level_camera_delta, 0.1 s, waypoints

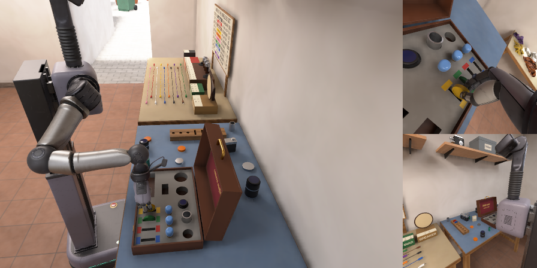R -161 730 615, 1 97 23, 15 23 -96, 4, tips 13 30 104, 19 46 105, 5 46 105, -8 36 47. Base. Camera 803, 2 56 83, 100 -4 0

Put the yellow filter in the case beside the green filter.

R501515506481500498497t501511496i500495498m499494497r500501499 B500500501
